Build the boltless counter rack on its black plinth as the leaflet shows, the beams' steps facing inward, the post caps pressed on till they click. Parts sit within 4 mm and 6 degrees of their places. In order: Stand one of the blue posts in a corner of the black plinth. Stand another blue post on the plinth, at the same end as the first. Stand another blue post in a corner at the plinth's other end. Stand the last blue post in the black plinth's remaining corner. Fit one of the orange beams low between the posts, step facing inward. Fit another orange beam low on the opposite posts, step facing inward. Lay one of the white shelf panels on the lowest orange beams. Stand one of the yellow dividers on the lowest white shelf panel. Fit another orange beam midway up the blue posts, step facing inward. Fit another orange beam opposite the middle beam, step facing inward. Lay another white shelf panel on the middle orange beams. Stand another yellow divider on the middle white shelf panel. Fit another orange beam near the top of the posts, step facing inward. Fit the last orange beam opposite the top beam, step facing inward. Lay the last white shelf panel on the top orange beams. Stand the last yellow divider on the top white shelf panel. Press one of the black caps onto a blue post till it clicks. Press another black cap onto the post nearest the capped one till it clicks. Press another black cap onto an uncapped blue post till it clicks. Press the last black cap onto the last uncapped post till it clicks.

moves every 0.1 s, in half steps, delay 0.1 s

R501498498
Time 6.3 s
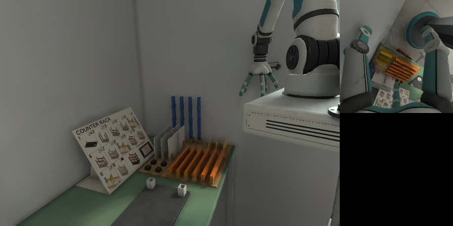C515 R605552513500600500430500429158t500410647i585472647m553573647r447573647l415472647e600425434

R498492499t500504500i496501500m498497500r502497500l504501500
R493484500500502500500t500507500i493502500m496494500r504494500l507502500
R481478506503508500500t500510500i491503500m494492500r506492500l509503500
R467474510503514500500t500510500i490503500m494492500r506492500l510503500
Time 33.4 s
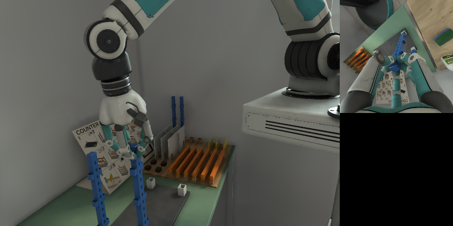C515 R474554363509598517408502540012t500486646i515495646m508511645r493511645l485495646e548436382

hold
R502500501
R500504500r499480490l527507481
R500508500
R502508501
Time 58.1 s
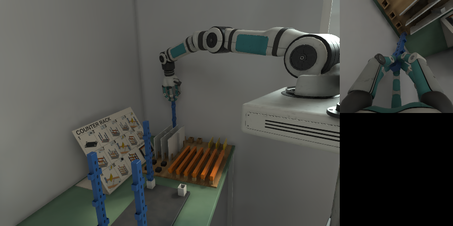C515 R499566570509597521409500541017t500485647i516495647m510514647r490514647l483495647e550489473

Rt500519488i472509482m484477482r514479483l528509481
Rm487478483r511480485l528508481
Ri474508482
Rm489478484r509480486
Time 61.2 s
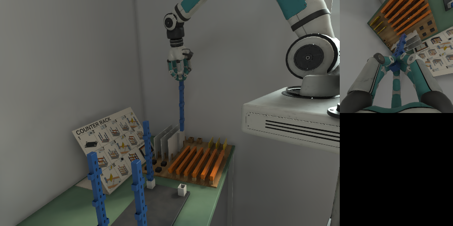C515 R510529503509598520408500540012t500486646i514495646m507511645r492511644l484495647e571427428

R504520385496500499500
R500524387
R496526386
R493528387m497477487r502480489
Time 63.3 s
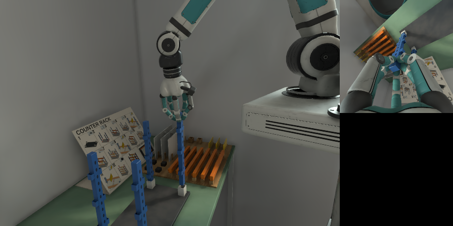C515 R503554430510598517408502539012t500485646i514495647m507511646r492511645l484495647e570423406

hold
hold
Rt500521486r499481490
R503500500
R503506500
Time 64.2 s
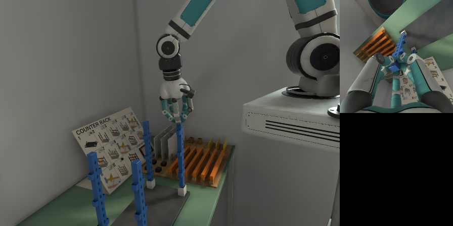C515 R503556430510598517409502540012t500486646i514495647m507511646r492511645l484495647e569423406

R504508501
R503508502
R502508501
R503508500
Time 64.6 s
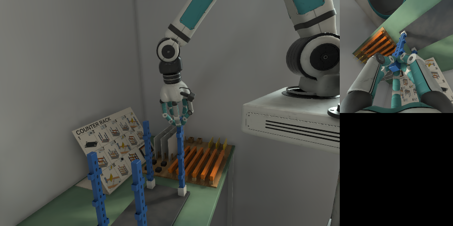C515 R503559430510598517409502540012t500486646i514495647m507511646r492511645l484495647e567424406

R503508500
R503510500
R502508501i473506481l529507479
R502508501
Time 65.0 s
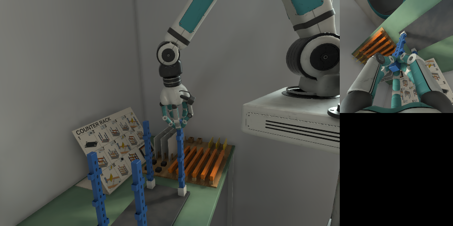C515 R503562430510598517409502540012t500486646i514495647m507511646r492511645l484495647e564425407

R503508500
R504508501
R504510501
R503510500
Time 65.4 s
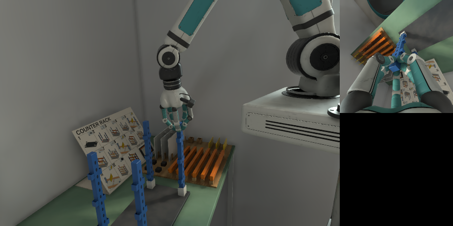C515 R503564430510598517409502540012t500485646i514495647m507511646r492511645l484495647e563426407

R503508500r499482491
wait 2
Rt500516490i485502491m498484492r501487494l524505485
Rt500496501i506496503m511500502r488503503l496497502
Rt500462508i553482506m527531508r474530509l448482506
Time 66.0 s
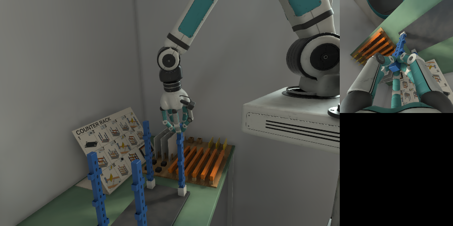C515 R503565430510598517409502540012t500485646i515495647m507511646r492511645l484495647e562426407

Rt500436504i584473493m537549505r463548506l417474493
Rt500436499i582475484m532551501r469550501l414474481
Rt500464495m520533496r480534496l449485479
Rt500482494i522494486m513521493r487522493l478493486
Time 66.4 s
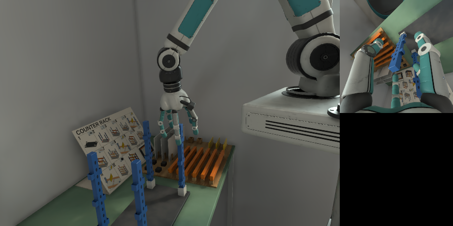C515 R503566430510598517409502540118t500428653i586471648m539551653r460551653l414472647e562426407

Rt500491496i509498493m508512495l491497492
Ri507498494l492497493
Ri506498494
R503492500t500511500m498498500r501498500
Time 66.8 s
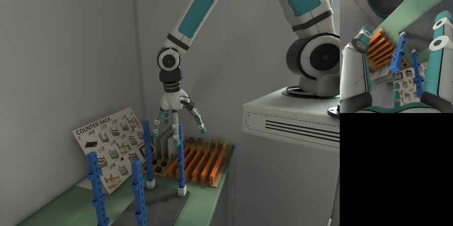C515 R503565430510598517409502540158t500409646i609465632m553572647r448572647l389464631e562426407

R503480500t500515500m496494500r504494500
R503466500t500513500m494492500r506492500
R503454500t500508500m494491500r506491500
R508452509t500505500m494492499r506491499
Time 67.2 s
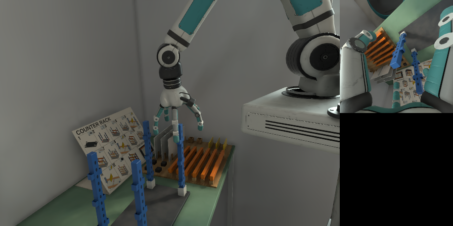C515 R503562430510598517409502540145t500423646i612464629m549567647r452567647l387463629e565425407

R516456525497500500500t500505500m494492500r506491500
R526478542496500502500t500504500m494492500r506491500
R532514554496500502500t500505500m493491500r507491500
R534542558496500502500t500506500m493491500r507491500
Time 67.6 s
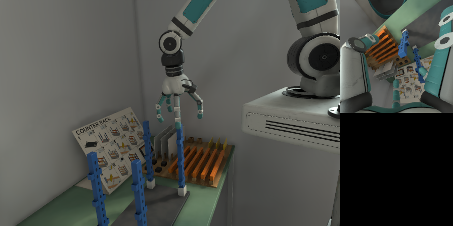C515 R506553435509598515408502540124t500429647i612464629m541557647r459556647l387463629e572422407

R534552558496500502500t500507500m493491500r507491500
R532554557496500502500t500507500m494491500r507491500
R533556555498500503500t500508500m494491500r507490500
R533558553496500505500t500508500m493491500r507490500
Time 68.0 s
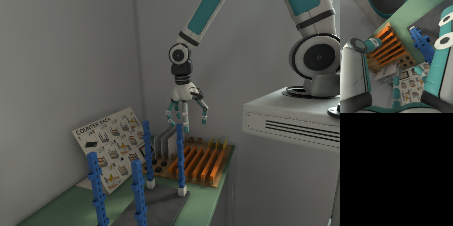C515 R513566449507599511408502540099t500438647i612464629m533545647r468544647l387463629e567426416

R531556551t500508500m493490500r507490500
R531556551496500502500t500509500m493490500r507490500
R531558551496500502500t500510500m493490500r507490500
R533558553498500503500t500511500m493490500r507490500
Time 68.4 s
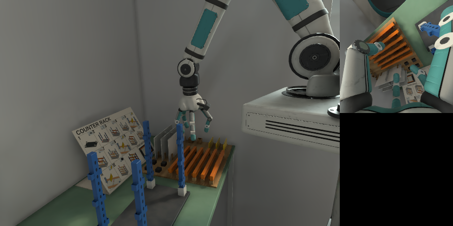C515 R519577459505600508408502540077t500447647i612464629m526535647r475534647l387463629e562430424

R533556553498500503500t500511500m493490500r507490500
R531554551498502503500t500511500m493490500r507490500
R531554549498500503500t500511500r503496500
R531554549496500502500t500511500m496495500r503496500
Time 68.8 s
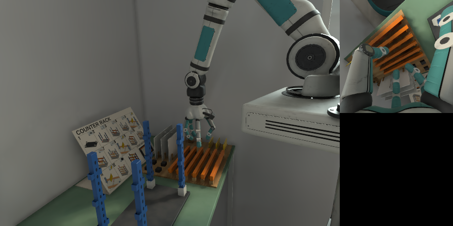C515 R526591471503600505409501540049t500461647i612464629m518524647r483523647l387463629e558437437

R531554549496500502500t500511500m497496500r502497500
R528550549498500503500t500509500m499499500r501499500
R528548546t500505498i500500501m496495498r504495498l501501502
R527546543499500502500t500501500m499499500r501499500l500500501
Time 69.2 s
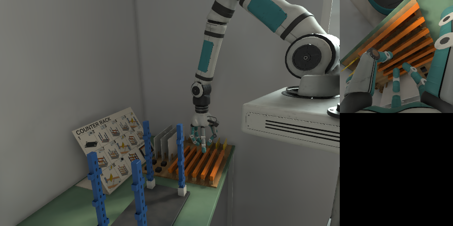C515 R532604483501600502408501540032t500475647i613464629m514519647r486519647l387463629e556449453

R526544542498500503500t500502500
R522536537t500506498i497501502m497496498r503496498l501500501
R518524526500500500500t500501500i500499500m501501500r500501500l499500499
R511512516t500501500i501500499m500500499r501499499
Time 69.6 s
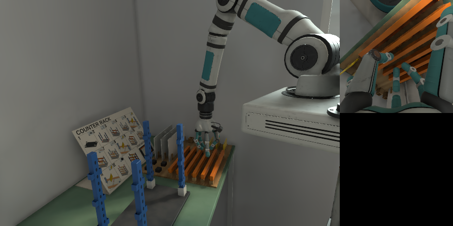C515 R537613491500600500408500540027t500478646i612464630m512517647r488517646l388464630e558455460

R506504505t500499502m502503501r498502501
R503500500t500500501l498499498
Ri502499498
hold
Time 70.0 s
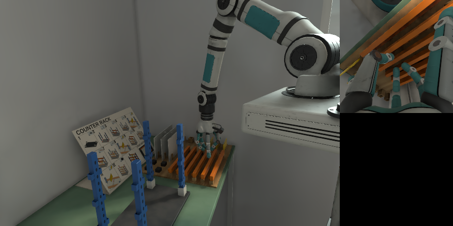C515 R538615493500600500408500540027t500478647i611464631m513517646r488517646l389464631e558457462

Ri502499498l499500499 B496501500
B484504500
B469508500
B459510500
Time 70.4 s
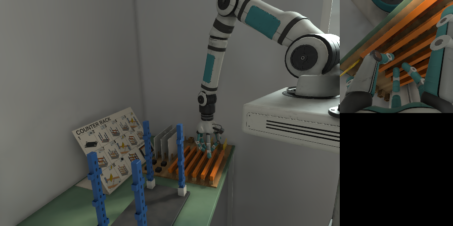C515 R539615492501600500408501540028t500478647i613463629m513518647r487517646l387463629e560457460

B459510500
B469508500
B486504500
hold
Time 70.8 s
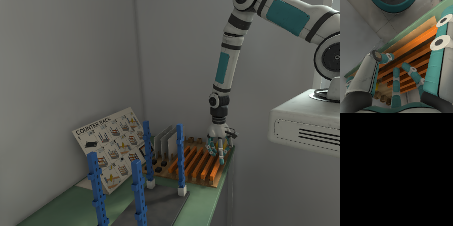C515 R550614474500600501408500540028t500478647i613463629m513518647r487517646l387464629e569457444

hold
hold
hold
hold
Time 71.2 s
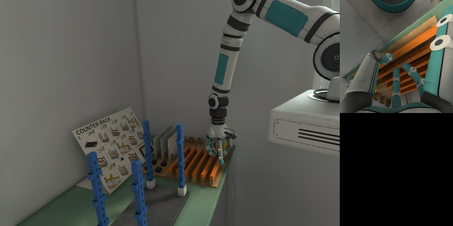C515 R548615476500600500408500540028t500478647i613463629m513518647r487517646l387464629e568457445

hold
hold
hold
R500518500
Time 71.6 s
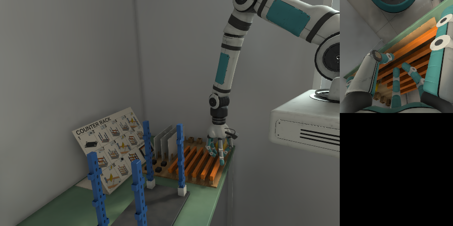C515 R549615476500600500408500540028t500478647i613463629m513518647r487517646l387464629e569457445

R499536502
R496544502
R496540502500500503500
R500528500
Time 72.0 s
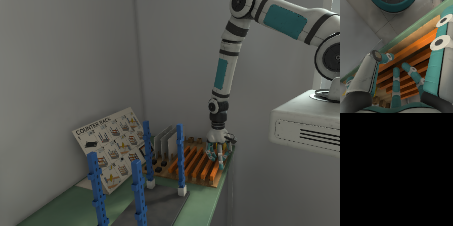C515 R548621476500600500408500540028t500478647i613463629m513518647r487517646l387464629e566463448

R506516499
R506506499
hold
Rr500502501
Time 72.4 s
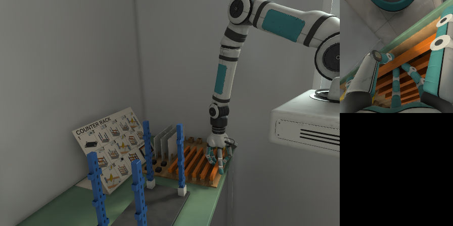C515 R548626476499600500408499540027t500478647i613463629m513517646r487517646l387464629e566466449

hold
Rt500502500m499500501r501500501
Rt500505500m497497500r503497500
Rt500505500r503496500
Rt500505500m496496500r504496500
R501500498t500505500m497496500r503496500
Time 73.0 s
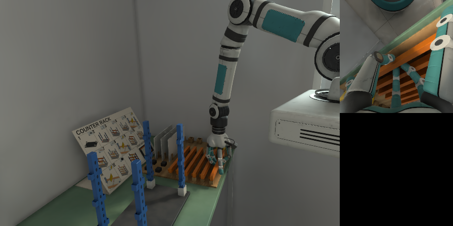C515 R548626476499600500408499540020t500482647i613463629m511515647r489514647l387464629e566467449

Rt500505500m497496500r504496500
Rt500502499m499499499r501499499
Rt500507496i498500501m496494496r504494496l502500502
Rt500514491i496501504m492489492r507488492l506502505
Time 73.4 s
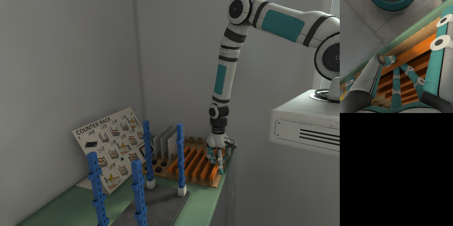C515 R548626476499600500408499540014t500486648i613463629m509513647r492513648l387464629e566467449

Rt500519487i494502505m490485489r510485489
Rt500518488i494502505m492486491l506502505
Rt500518488i494502505r509485490l506502505
Rt500518489i494502505m493486491r508485490l506502505
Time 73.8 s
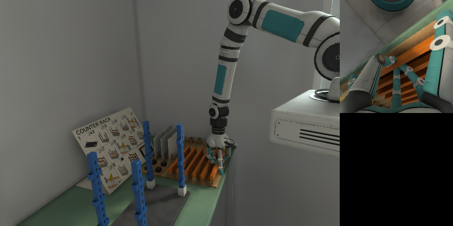C515 R548626476499600500408499540010t500487646i607465634m507511646r493511646l393466635e566467450

Ri494502505l506502504
Ri494502504l506502504
R503496500i495502503r507485490l506502504
R503486500l507502504
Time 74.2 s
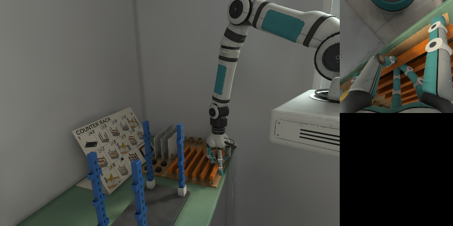C515 R548626476499600500408499540010t500487646i600467640m507511646r493511646l401468640e566467449

R501472498i496502503m494486491
R501458498i495502503
R501444498500498500500t500518488l504501502
R496418495500494500500i498500501
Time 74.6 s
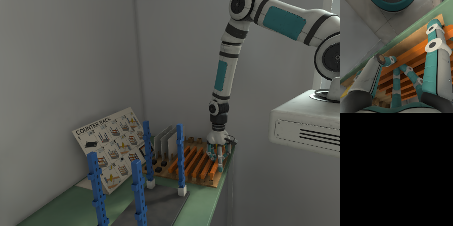C515 R548621476499600500408499540010t500487646i596469642m507511646r493511646l407470643e567462447

R492392487500486500500i499500500r506485491l503501501
R482382474500470500500i498500500l502501501
R472386461498454499500
R460392450498442499500i497501501m495485491l501500500
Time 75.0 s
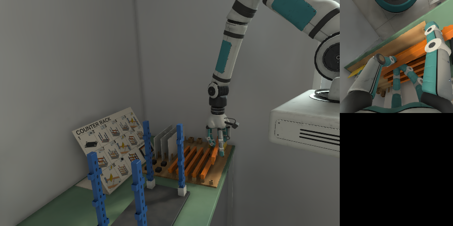C515 R546599473499600501404499528010t500487646i592470644m507511645r493511646l410471645e572445436

R455398443500432500500
R450404437500424500500
R446410432500420500500
R443416429498416499500
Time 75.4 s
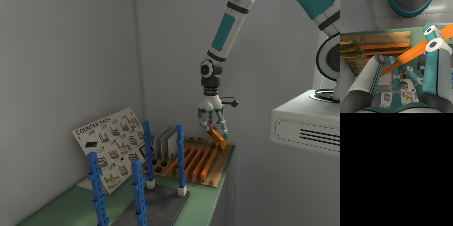C515 R536577461500600501402500478010t500487646i590471645m507511645r493511646l411471645e577431417

R440420427498412499500
R434424428499412502500
R430430430499412502500m495485492r505484491
R425438431498410499500
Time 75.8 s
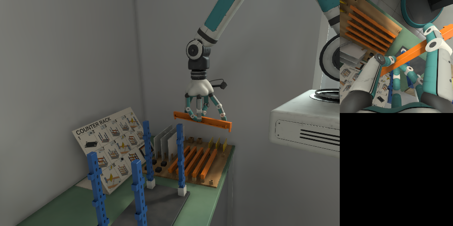C515 R522559445500600501437501422010t500487646i590471645m507511645r493511646l411471645e581425403

R419444434498410499500
R413454437499410502500
R408462436499410502500
R403474439497412500500
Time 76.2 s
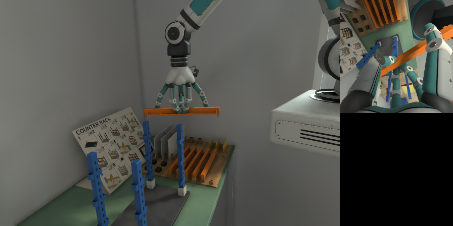C515 R503547430500600501501501400010t500486646i590471645m507511646r493510646l411471645e579424396

R398486443497414500500t500519488m497485492
R397504447499416502500
R403524452499422502500
R422548461499436502500
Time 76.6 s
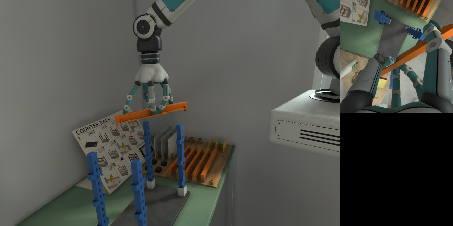C515 R480544417501600500563500423010t500486646i590471645m507510646r493510646l411471645e565430395

R440568470499452502500
R458580479500466503500
R474586488500478503500r504484491
R488586493499486502500
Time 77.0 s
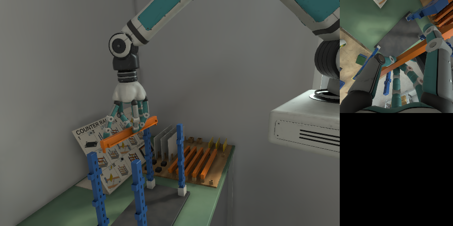C515 R465558410501600500588499453010t500486646i590471645m507510646r493510646l411471645e550441394

R494584498499492502500
R498582499
R503578500
R504576501
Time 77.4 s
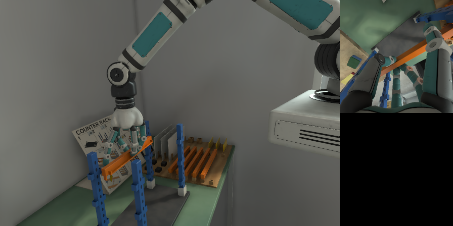C515 R462578408501600500592499460010t500486646i590471645m507510646r493510646l411471645e541451395

R504576501
R504578501
R503576500
R502568501
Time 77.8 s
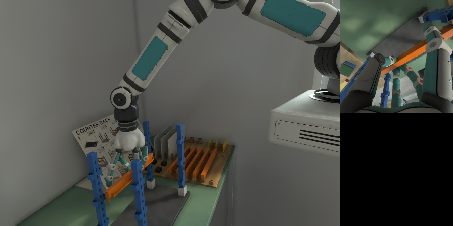C515 R462596408501600500592499460010t500486646i590471645m507510646r493510646l411471645e534461396

R503556500t500520487m498485492r503484491
R503530500
R504508501
hold
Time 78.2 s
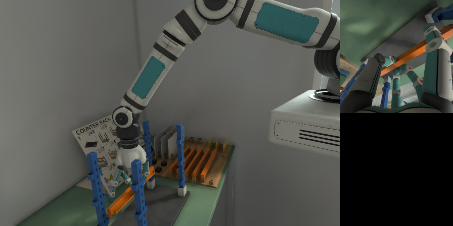C515 R462608408501600500592499460010t500486646i590471645m507510646r493510646l411471645e529470397

hold
R503496500502500501500
R499496502503500502500
R493496502504500505500
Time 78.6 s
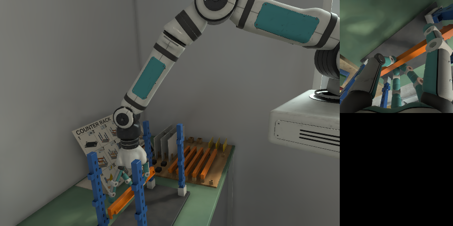C515 R462608409500600501592501460010t500486646i590471645m507510646r493510646l411471645e530469397

R493496502505498506500
R495496504
R492498504
R492498504m499485492r502484491
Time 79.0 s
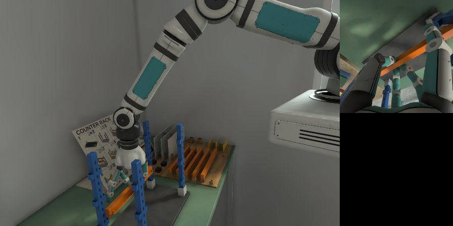C515 R460608409497600503592504461010t500486646i590471645m507510646r493510646l411471645e530469396

R494498505
R494500505
R495504504
R499506502
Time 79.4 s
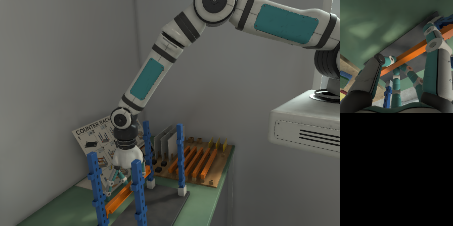C515 R458608410497600503592504461010t500486646i590471645m507510646r492510646l411471645e529471397

R502508501
R503508500
R503508500
R503508500
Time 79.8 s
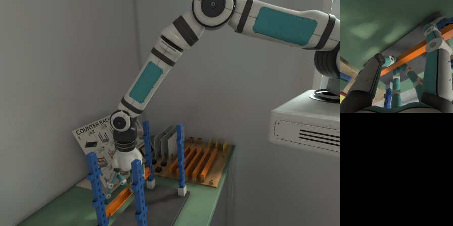C515 R457611411497600503592504461010t500486646i590471645m507510646r492510646l411471645e528473397

R503508500
R503504500m500485493r501484492
R503500500
hold
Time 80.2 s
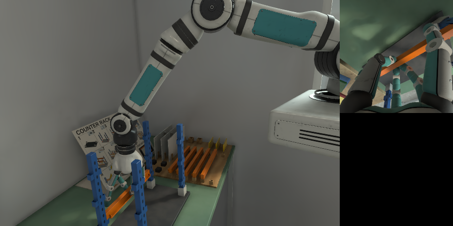C515 R457613411497600503592504461010t500486646i590471645m507510646r492510646l411471645e527475397

hold
Rt500515491m498490495r503490495
Rt500504498m500497499r500497499
R503496500t500499500m501500500r499500500
Rm501500500r499500500
Rt500500499m501501499r499501499
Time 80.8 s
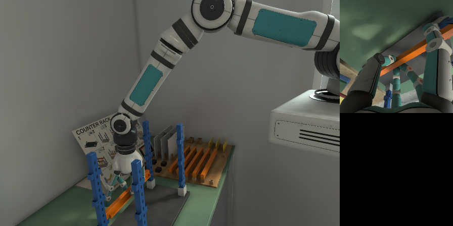C515 R457613410497600503592504461013t500484647i590471645m508511646r492511647l411471645e527475397

Rt500500499
Rt500497500i502500499m503503500r497503500l498500499
Rt500494499i510497495m505506500r495506500l490497495
Rt500494500i513496492m504505501l484495491
Rt500497500i513496492r497504501
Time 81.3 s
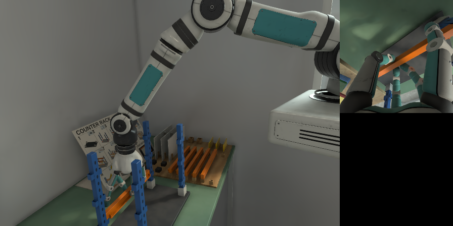C515 R457613410497600503592504461023t500480646i595469642m511515646r489515646l406469642e527475397

R503490500i512496491l488496491
R503478500i509497493l491497492
R503468500i507497494l492498494
R503460502500502500500i505498496l495498496
